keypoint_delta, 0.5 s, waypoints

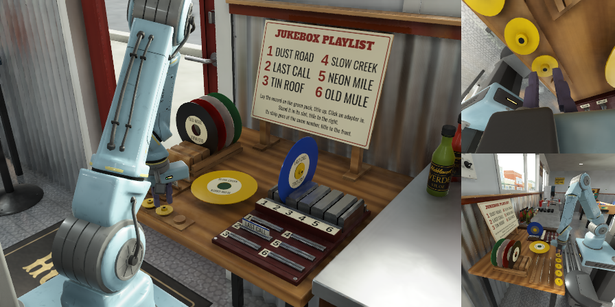R -193 603 978, 0 100 0, 89 0 45, 21. Base. Camera 647, -1 44 90, 100 3 0

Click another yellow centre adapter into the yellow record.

R502516502501500500501500500 B500500500
